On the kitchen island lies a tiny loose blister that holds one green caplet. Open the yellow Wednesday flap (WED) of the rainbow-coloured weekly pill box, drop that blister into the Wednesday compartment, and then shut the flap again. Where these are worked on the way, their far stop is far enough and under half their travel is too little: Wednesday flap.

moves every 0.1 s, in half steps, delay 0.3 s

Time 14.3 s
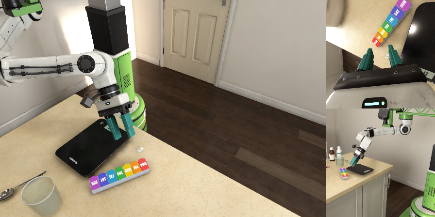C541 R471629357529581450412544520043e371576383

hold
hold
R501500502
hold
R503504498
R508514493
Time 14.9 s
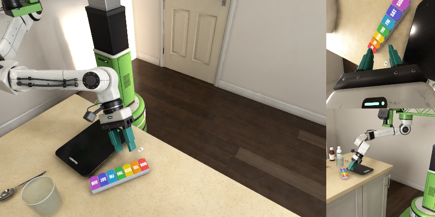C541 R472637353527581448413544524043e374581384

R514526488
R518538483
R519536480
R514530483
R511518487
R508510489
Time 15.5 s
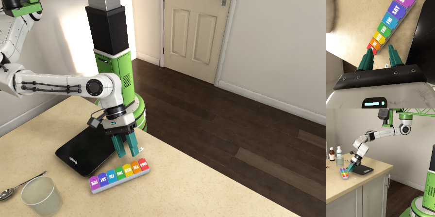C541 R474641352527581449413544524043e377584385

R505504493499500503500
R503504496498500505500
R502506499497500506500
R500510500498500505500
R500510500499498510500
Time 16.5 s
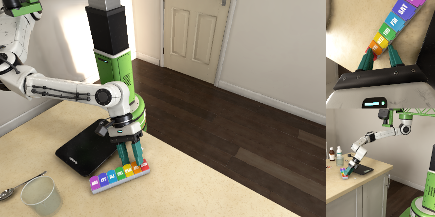C541 R477647347521582446410537522044e384584387

R501486497
R504476491
R510468481
R514468472
R516474466
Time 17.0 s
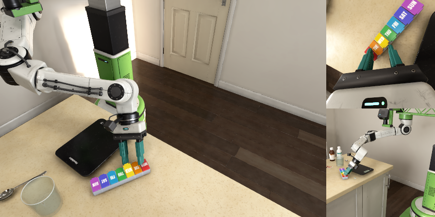C541 R478645347510582443404524518043e391580388

R517484461
R520494462
R517504465
R513508474
R506508483
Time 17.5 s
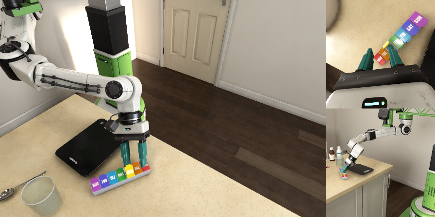C541 R481639340509582444404523518043e396576389

R504504491
hold
hold
hold
R493496513501504502485
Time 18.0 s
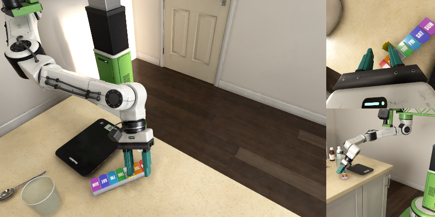C541 R484640333509582444404523518043e401577391

R490490526502510503500
R487488542504518507500
R485492552508526510500
R487498560509532511500
R491502562510534513500
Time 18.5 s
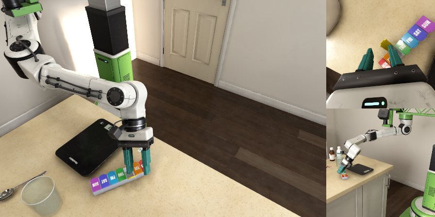C541 R483639335507582444405522521043e401576391

R494506563510534515500
R495506560510536515500
R496508559508534514500
R496512555506528510500
R497516543504520507500
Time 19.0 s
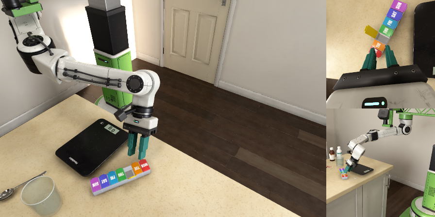C541 R480639349487586450411512545028e410575396

R497516531503514505500
R499510519
R499504507
hold
hold
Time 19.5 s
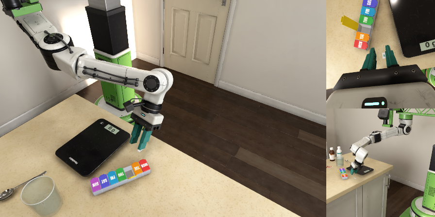C541 R479642363467586461425501566028e420576403

hold
R500512500
R501526502502498499500
R499534503502496499500
R499534503500496500500
R498528501
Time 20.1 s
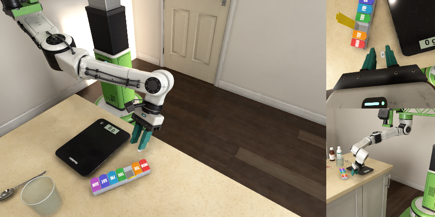C541 R479645364466586462425500567028e420577404

R500516500
R500506500
hold
R500504500500500500481
hold
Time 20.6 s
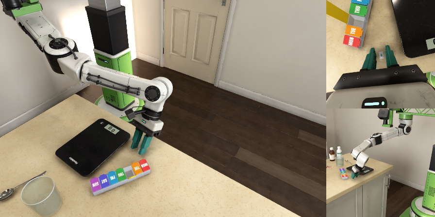C541 R479651364467586461424500565028e420581405

hold
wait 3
R500504500
hold
hold
hold
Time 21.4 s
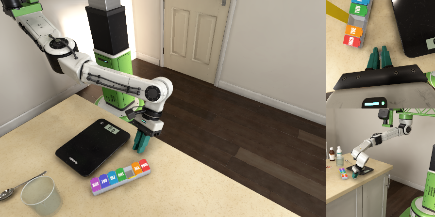C541 R479651364467586461424500565012e421580405

R500496500500494500500
R501484497500488500500
R500472491500480500500
R497466483500474500500
R496468477502468499500
R496474472502464499500
R494480469500462500500
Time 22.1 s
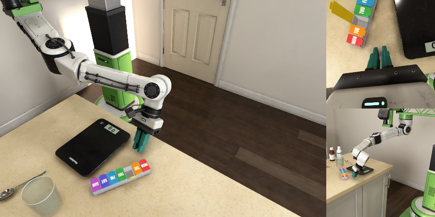C541 R480648363470586459419500559012e418579402

R495484466500460500500
R495486466500462500500
R493486467500462500500
R493484467500462500500
R495484466502462499500
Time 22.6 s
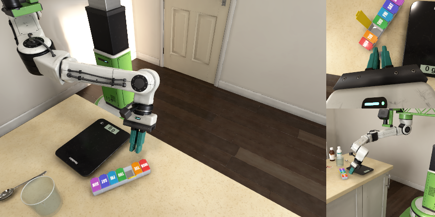C541 R478642356485586452405500530012e407576394

R495486466502462499500
R493486467500462500500
R494486469500460500500
R495486471499462498500
R496492472499464498500
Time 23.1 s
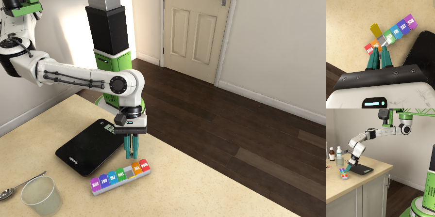C541 R477638347502587450400500495012e395573388

R497500474500470500500
R500510479500478500500
R502514487502484499500
R502510495
hold
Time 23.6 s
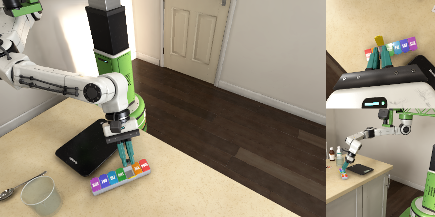C541 R476636339518587453407500463012e385573385

hold
R501508502
R501516502
R501524502
R498524501498500501500
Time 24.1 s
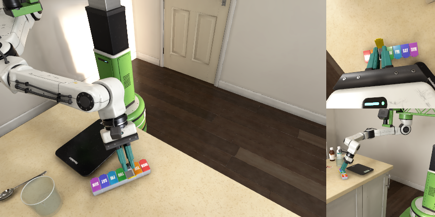C541 R476638337522587455410500457012e384575385

R500520500
R501514502500500500514
R501508502
hold
hold
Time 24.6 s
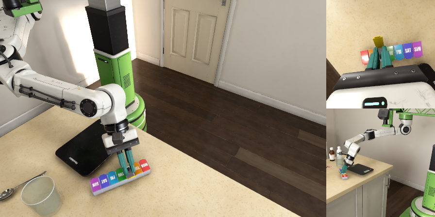C541 R476643337521587455410500457012e385578386

hold
hold
hold
hold
R501486497500500500475
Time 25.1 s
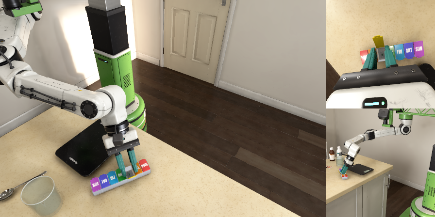C541 R476644338521587455410500457026e385578386

R504472491
R513458474503500501500
R522454461504500503500
R526464451504500503500
R525482450
R517504461
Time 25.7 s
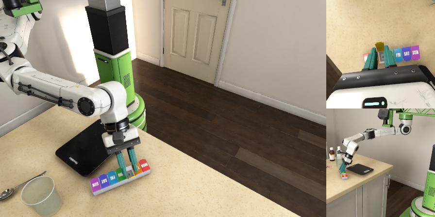C541 R478638334521587456410500457018e387576386

R511518478
R505524493
R501518502
R496506509
R492494511
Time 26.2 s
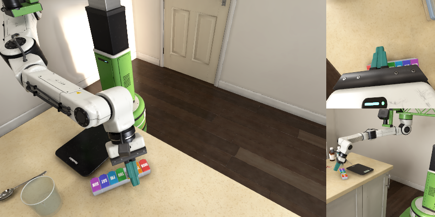C541 R482637325520588458410500457000e399574390

R492490514
R491490517
R492488518
R489488522
R485490527
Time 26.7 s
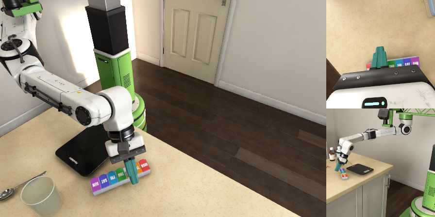C541 R481638327520588457410500457000e397575389

R484496532
R482506538
R481516540499500498500
R484526537496500497500
R486532528496500497500
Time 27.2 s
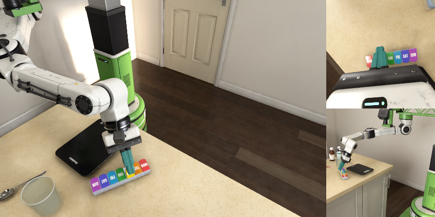C541 R478636334520588457410500457000e389574386

R492530518497500499500
R496524509
R499520503
R500516500
R500510500
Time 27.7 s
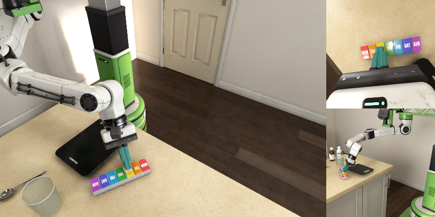C541 R474643341522586455410500457000e382577385

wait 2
R500498500500500500540
R498486501500500500540
R497462506500500500540
R493442516500500500540
R486428528500500500540
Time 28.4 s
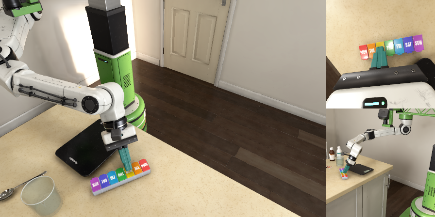C541 R474644341522586454410500457000e382578385

R480424538501500502540
R480428538501500502540
R484440534502500499540
R489456525502500499540
R493470516500500500540
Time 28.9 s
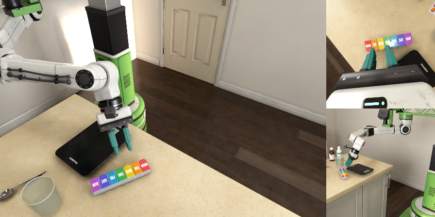C541 R471628348521586454410500457034e377570383

R498484508501500502538
hold
R500500500500500500500
hold
hold
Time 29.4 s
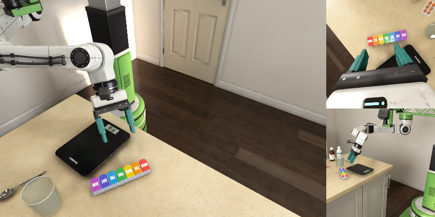C541 R469619352522587455410500457074e374564382

hold
hold
hold
hold
hold
